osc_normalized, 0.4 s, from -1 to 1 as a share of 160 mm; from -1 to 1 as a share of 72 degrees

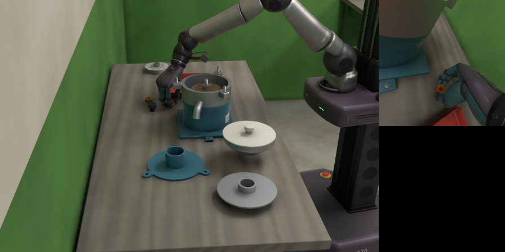R 657 -110 14, -1 0 -100, 82 58 -1, 19, tips 15 28 124, 24 61 125, 7 63 125, -10 43 56, -22 42 51. Base. Camera 996 1455 784, -22 -85 -48, -97 25 0

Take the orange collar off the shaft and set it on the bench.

[0.000, 0.002, 0.051, 0.000, 0.000, 0.000, 0.18, 0.002, -0.112, 0.008, 0.004, 0.098, 0.001, 0.000, 0.111, 0.008, 0.001, -0.008, 0.013, -0.002, -0.006, 0.007, 0.000, 0.000, 0.000]
